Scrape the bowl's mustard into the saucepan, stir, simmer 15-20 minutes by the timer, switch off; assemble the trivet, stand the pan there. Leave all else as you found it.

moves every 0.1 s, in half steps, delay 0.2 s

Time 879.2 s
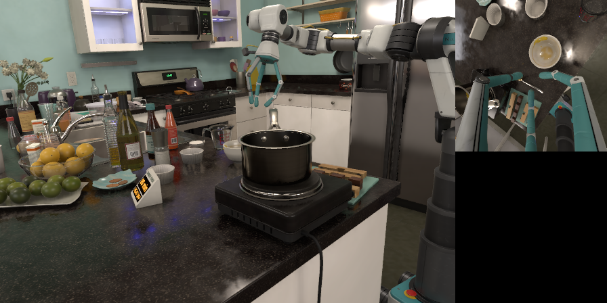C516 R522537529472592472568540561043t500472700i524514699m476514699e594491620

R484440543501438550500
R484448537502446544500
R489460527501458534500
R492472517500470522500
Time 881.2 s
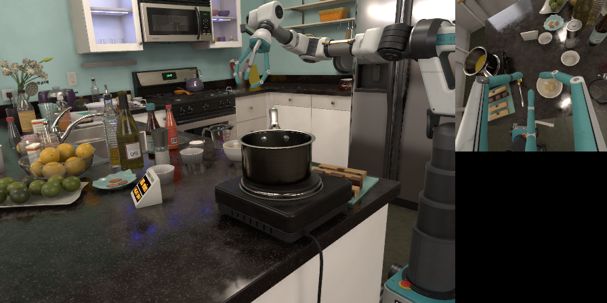C516 R513522533465577446495556583043t500472700i524514699m476514699e586499639

B464442573
B463441575
B463440575
B464441574
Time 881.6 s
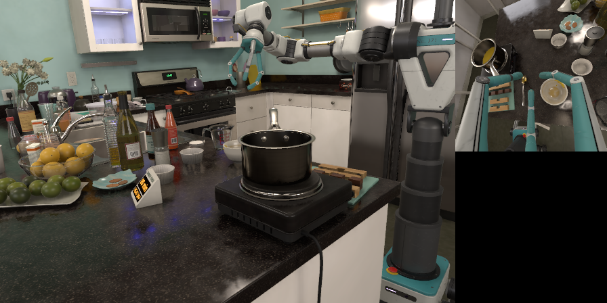C516 R510522525477577440478556580043t500472700i524514699m476514699e560499644

B465443571
B467446567
B469450562
B472456555
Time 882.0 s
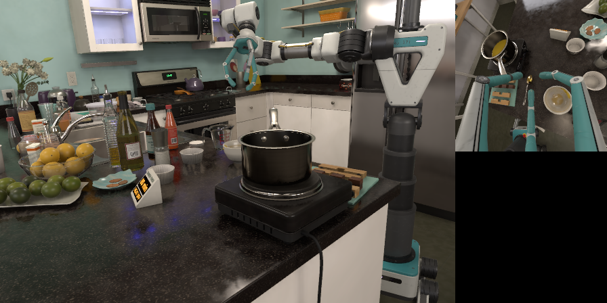C516 R509522517490577437461556573043t500472700i524514699m476514699e533498643

B476463547
B481470539
B485477529
B490485519
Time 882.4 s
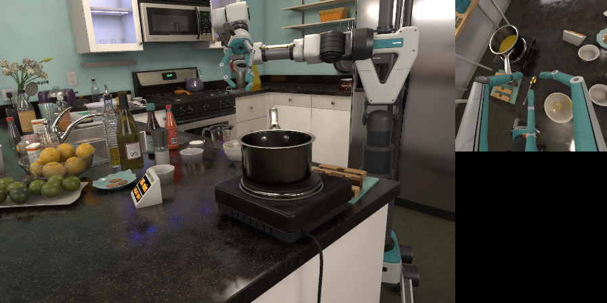C516 R510522511501577436450556566043t500472700i524514699m476514699e515498639

B495494509
hold
hold
hold
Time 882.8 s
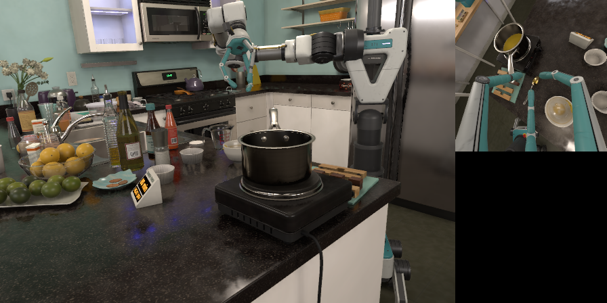C516 R510522509504577436447556564043t500472700i524514699m476514699e511498637

hold
hold
hold
hold
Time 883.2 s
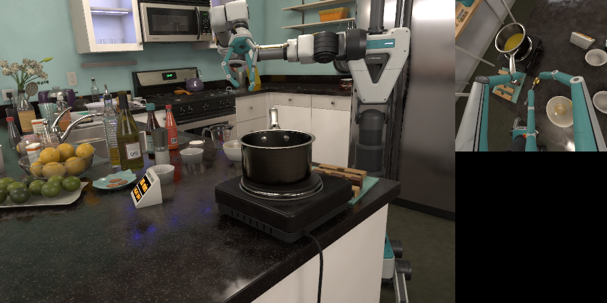C516 R512521509503577436447556564043t500472700i524514699m476514699e511498638

hold
hold
E500499
E488491
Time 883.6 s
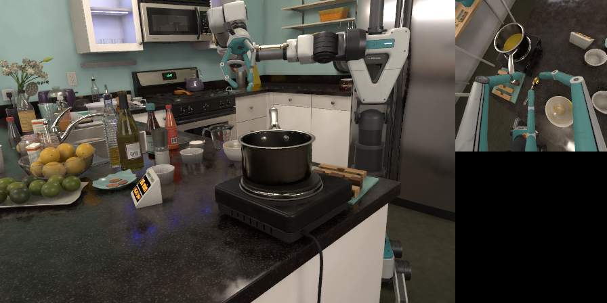C516 R511522509503577436447556564043t500472700i524514699m476514699e511498638

E468478
E451467
E453468
hold
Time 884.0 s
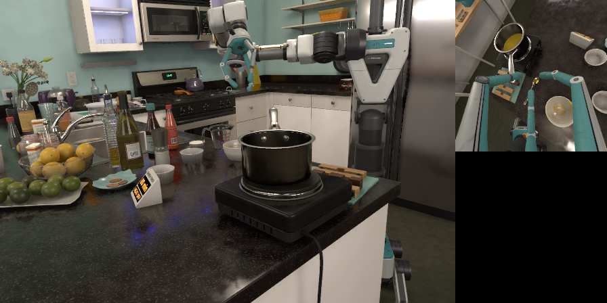C516 R511522509503577436447556564043t500472700i524514699m476514699e511498638

hold
hold
hold
hold
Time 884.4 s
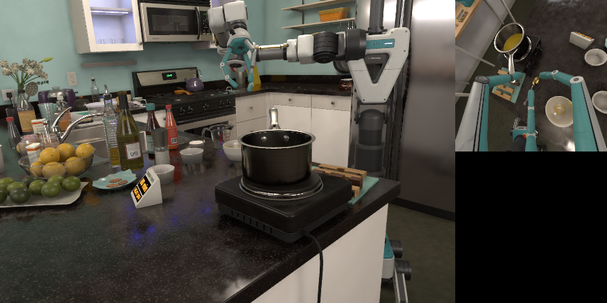C516 R511522509503577436447556564043t500472700i524514699m476514699e511498638

hold
hold
R498506493497498500500t500501500
R490520481496494499500
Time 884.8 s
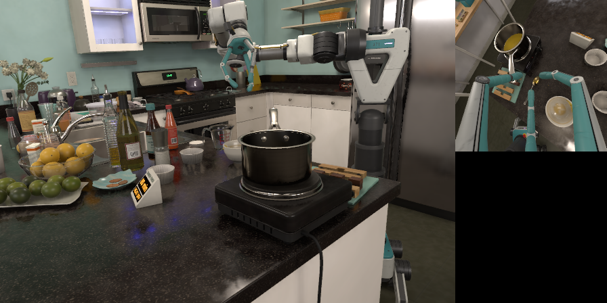C516 R511521509503577436447556564043t500472700i524514699m476514699e511498638

R476542463491488498500
R465560445487484497500
R458574432485480496500
R453582422483478496500
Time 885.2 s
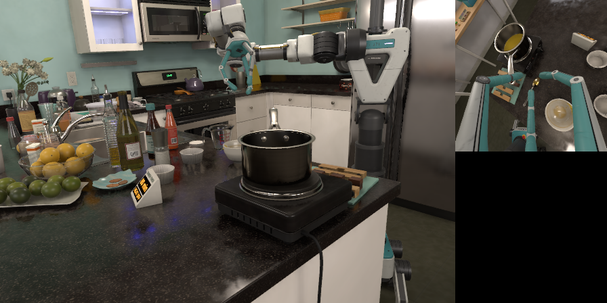C516 R509526505507575434445558560043t500473700i524514699m476514699e511498637

R449586420481476495500
R448590418480476496500
R445590419480478496500
R445590419478478498500
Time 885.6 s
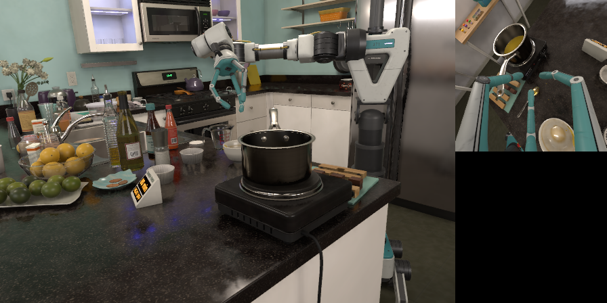C516 R502539492518568429440565547043t500473700i524514699m476514699e509497629

R445590419478478498500
R446590417478478498500
R453588415481480498500e504540363
R465588417481482498500e511556357
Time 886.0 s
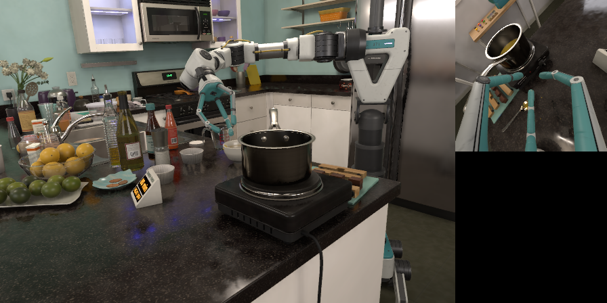C516 R493553478530560426436570531043t500473700i524514699m476514699e507498612

R485586420486486499500
R501582429490492500500
R513566443494496501500
R516548461
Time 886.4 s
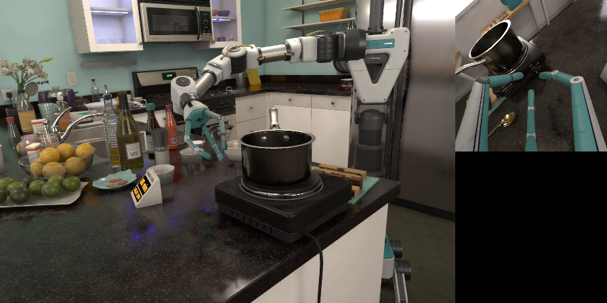C516 R488568464539553425435574518043t500473700i524514699m476514699e509507591

R515524479
R509508492
R506500499
hold
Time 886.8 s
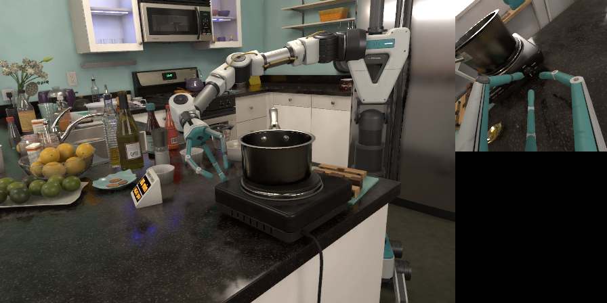C516 R490576458540552424435574516043t500473700i524514699m476514699e512512585

hold
R506502499t500502499i499499500m501499500
R508508494t500508498i492495498m508495498
R510516485t500502500i498499500m502499500
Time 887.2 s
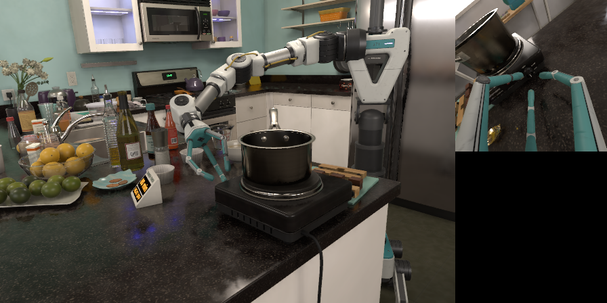C516 R490577457540552424435574516042t500473700i524514699m476514699e512512585

R515520476t500506499i492496498m508496498
R520518472t500496501i503502501m497502501
R522514474i503502501m497502501
R522506479
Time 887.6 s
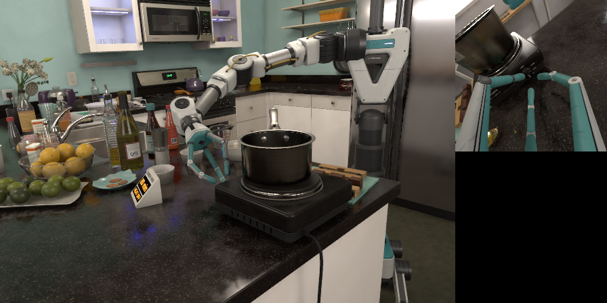C516 R491580455540552424435574516028t500479698i518510698m482510698e513514580

R517500486
hold
hold
hold
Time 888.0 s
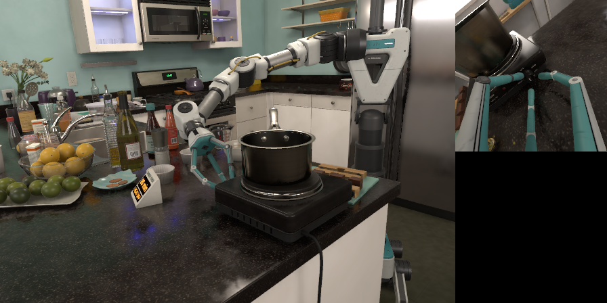C516 R493581451540552424435574516038t500474699i522513699m478513699e514515578

Rt500502500i498499500m502499500
Rt500505500i496498500m504498500
hold
Rt500499500i496498500m504498500
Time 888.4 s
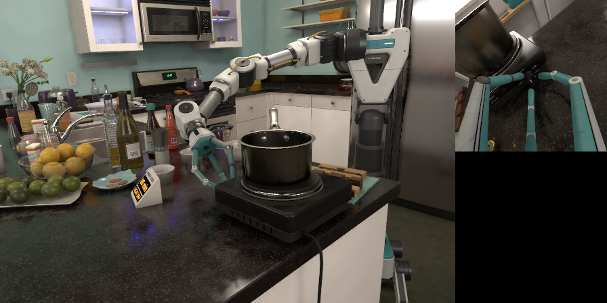C516 R494581451540552424435574517036t500475699i521512699m479512699e514515578

Rt500499500i497498500m504498500
Ri497498500
Ri497498500m503498500
Ri497498501m503498501
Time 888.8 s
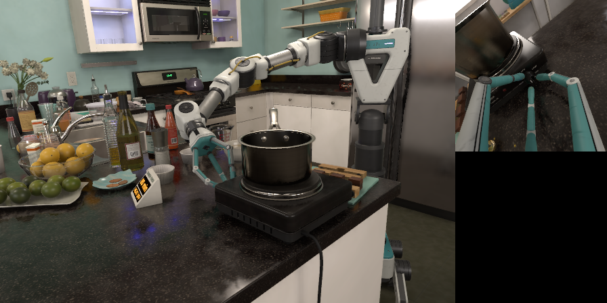C516 R494581451540552424435574516028t500476700i516509699m484509699e514515578

Ri497498501m503498501
Ri496498500m504498500
Ri495497500m501499500
Ri495497500
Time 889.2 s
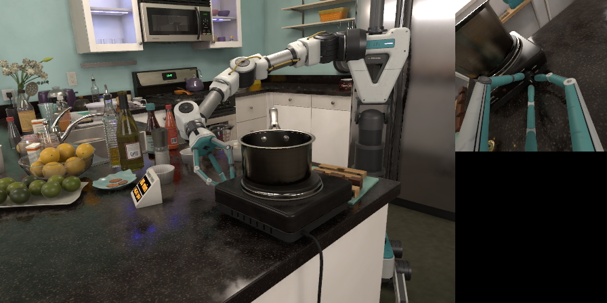C516 R494581451540552424435574516023t500476700i513507700m487507700e514515578

Ri495497500
Rt500507498i492496496m510496496
Rt500517495i480489490m523488490
Rt500526491i468482482m533482484
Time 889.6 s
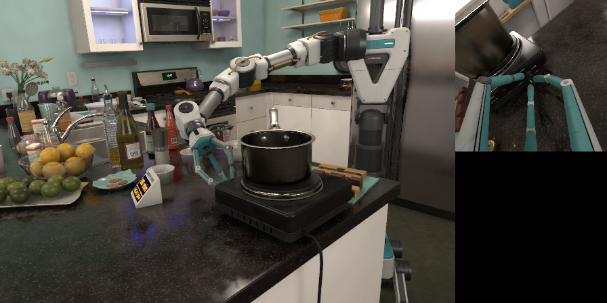C516 R494581451540552424435574517020t500476700i509505701m487506700e514515578

Rt500522492i469482483m529487486
R504498501504506493500t500516495i475484487m523491490
R504500498507512485500t500511497i474484486m519495492
R504498498514520473500t500512496m521494491
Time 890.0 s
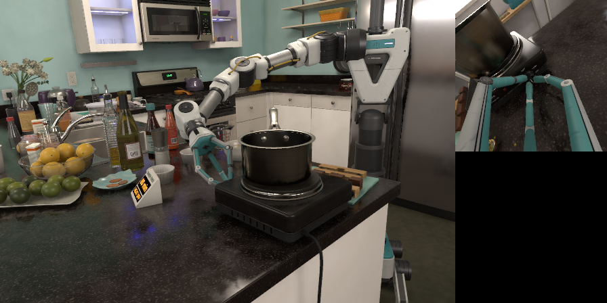C516 R494581451540552424435574516008t500485696i509506700m494498696e514515578

R504498498522528461500t500513496i473483486m522493491
R505498497528534450500t500515496i471483485m523492490
R504498495530540444500t500513496i473484485m521493491e504494485
R504498495531542443500t500512497i473485486m519494493
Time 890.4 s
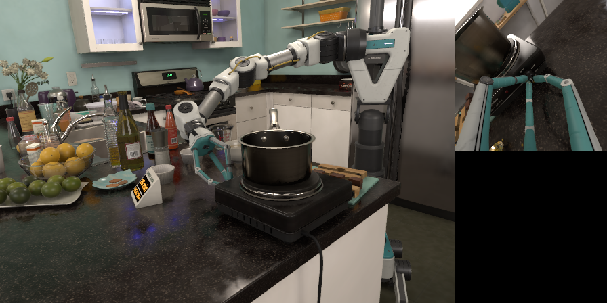C516 R494581451541551424450582528009t500485696i510505701m495498696e514515578

R504498495531542443500t500513496i471484484m520494492
R502498494531542443500i469484483
R502498494533542441500t500514495i467483481m522493491
R504498495534544440500t500514495i465482481m523494492
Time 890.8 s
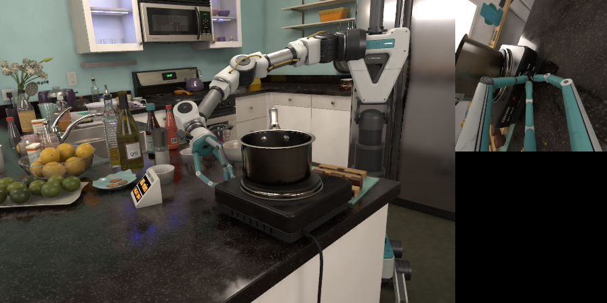C516 R494581451541551424486586550008t500487696i511505701m495497694e514513577

R504500495535542441500t500515495i466480480
R506498499534542443500t500516494i467478479m524497492
R507496501531540443500i471474480m524494490
R509494502531540443500i472477482
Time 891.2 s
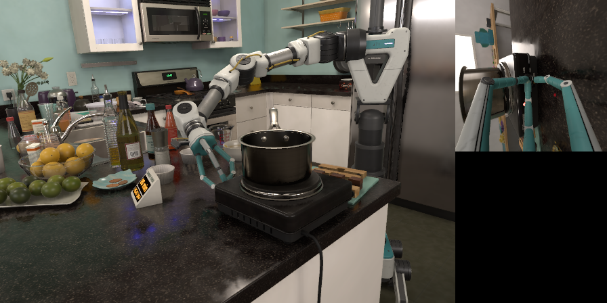C516 R493581450540551424526573563007t500487696i504509699m497493693e514512576

R507494501531540440500
R507492501532542439500
R507492501532542439500m524495490
R507492501533540441500e508512491
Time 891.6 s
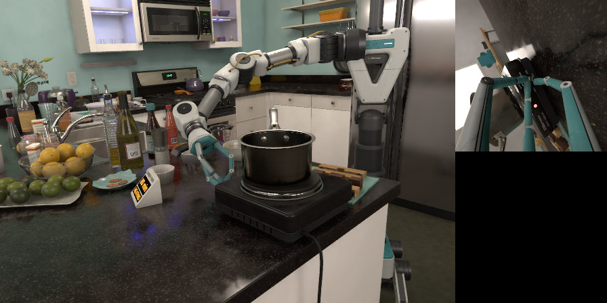C516 R493581450540551424560548564007t500487696i503508699m497493693e514511576

R506492499531540443500
R506492499530540442500
R506492499531542440500m525495489
R507492498529542439500t500510497i482483489m517500494e506514487
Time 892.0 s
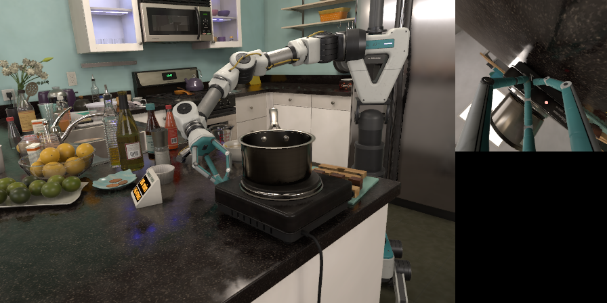C516 R493582451540552424584513553007t500487696i502508698m496493694e514511576

R505490497529542439500t500502500i491488495m509504499e507514488
R505492497531542440500i491489495m508505499
R505494497530542442500t500504499i488489494m510504498
R505494497530542442500t500505498i485488493m512503496e505516488
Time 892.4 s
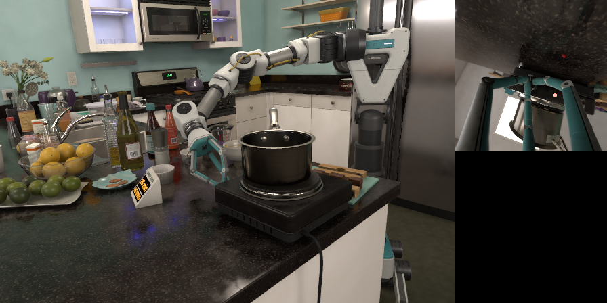C516 R493582451540552424592476532008t500486697i505507698m495493695e514511576

R505496497531542440500t500506498i483488493m513502496
R504496498530540442500t500507498i481488492m514501495
R504498498529536446500t500508497i478489491m516500494
R505498497523530457500t500509497i476490490m517499494
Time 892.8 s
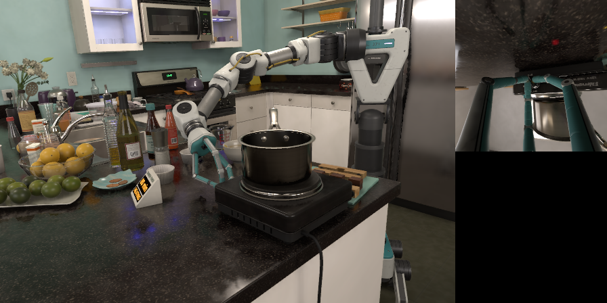C516 R493581451540552424583444505008t500486697i509504698m495494696e514511576

R507498498517524467500t500509497i474490489m519497493e505518491
R507498498509516479500t500510496i473490488m520496491
Rt500511496i471491488m521495491
Rt500511496i470490487m523494490
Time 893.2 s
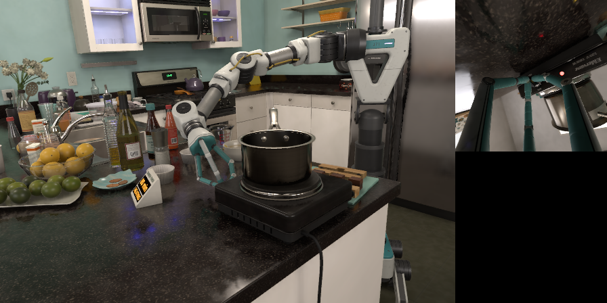C516 R493581451540552424567427485007t500488696i509502698m494494696e515511576

Rt500512495i469490486m524493489
Rt500513495i468490485m525492488
R505496497500500500500t500514494i466489484m526491487
Rt500514494i465489483m527490486
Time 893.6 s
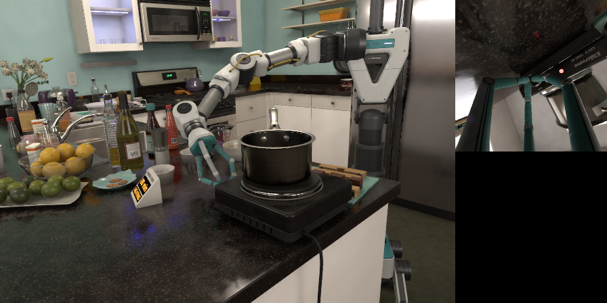C516 R493581451540551424564425483006t500489695i509502698m494494696e514512577

hold
Ri466490484m527491487
hold
Ri466490484
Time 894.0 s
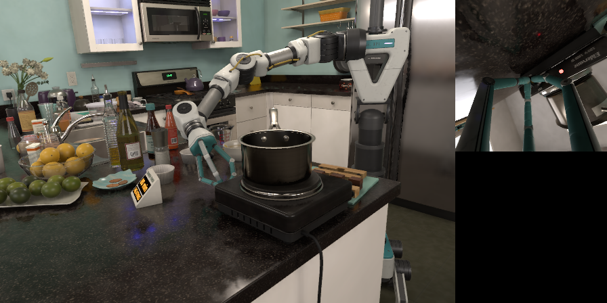C516 R493581451540552424564425483005t500490695i508502698m494494696e515512576

Rm527490487
Rt500507497i482495493m514495494
Rt500499500i500500501m501500500
Ri501500500m499501500
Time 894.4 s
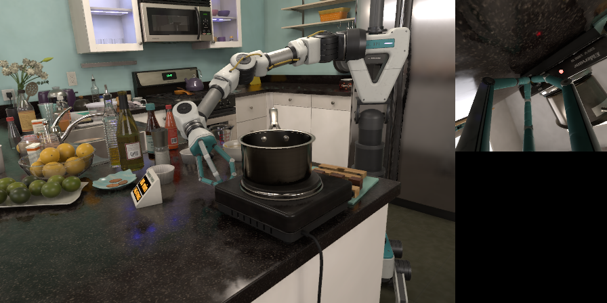C516 R493581451540552424564425483005t500490695i507503698m494494696e515512576

Rt500499500i501501500m499501500
Rt500499500i500502500m498501500
Rt500498500i501503500m498501500
R506498499t500489502i511510501m489510502
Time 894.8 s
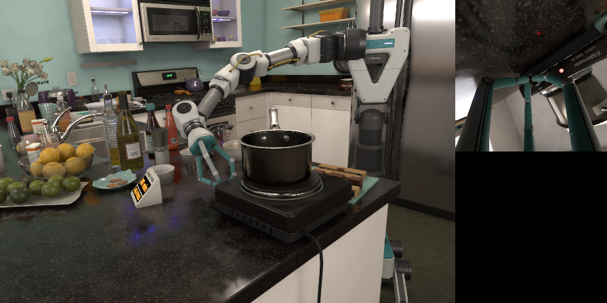C516 R493581451540551424564425483009t500487695i511502698m492495696e515512576

Rt500488503i514513502m487513503
Ri515514503m490513503
Rt500497502i513514503m495508501
Ri501502500
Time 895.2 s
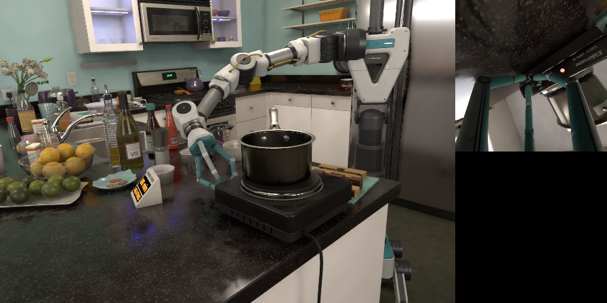C516 R492581450540551424564425483032t500476698i520510698m481506698e515512576

Ri497497500m499502500
Ri495496500
Ri497497500
hold
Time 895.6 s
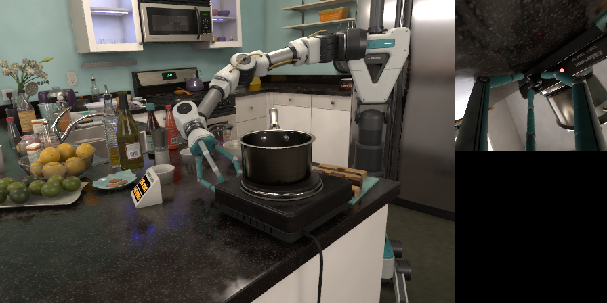C516 R493581450540551424564425483040t500474699i524515699m478512699e515512576

hold
hold
hold
R505496504
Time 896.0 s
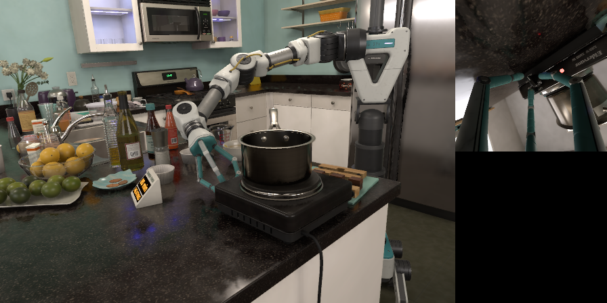C516 R493581450540551424564425483039t500474699i522513699m478513699e515512576

hold
hold
hold
R502494507
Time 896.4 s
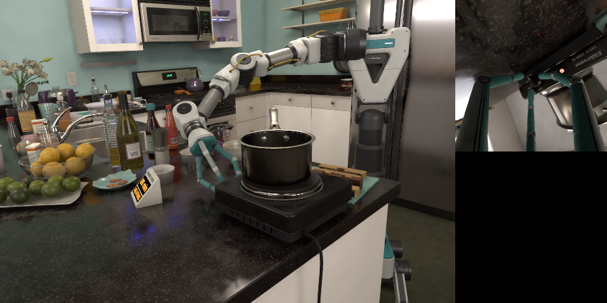C516 R493581450540551424564425483039t500474699i522513699m478513699e515512576

R497492513
R488484527
R480470540500500503500
R469448547504500508500
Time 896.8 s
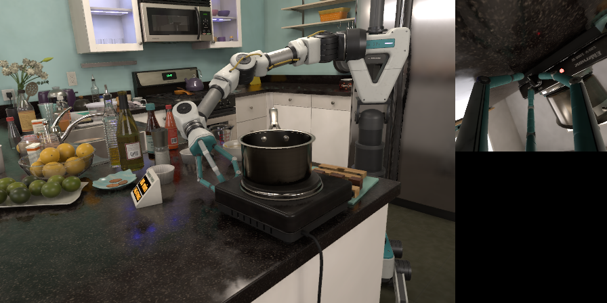C516 R492581451540551424564425483039t500474699i522513699m478513699e514511577

R460424545504498517500
R451404535508498528500
R441390524512498539500e491438514
R436384515514498543500e498444499
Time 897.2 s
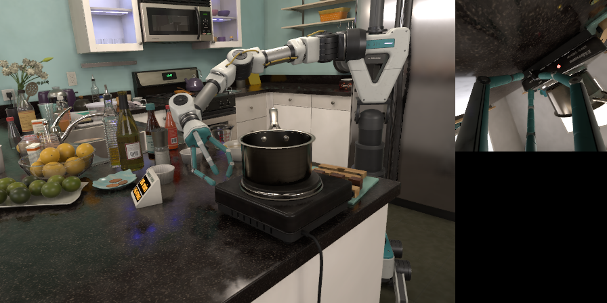C516 R486573458537555425568429482039t500474699i522513699m478513699e511504584

R433384512516498544500e503448484
R434386511516498544500e506452477
R437392510514498543500
R451412509512498536500
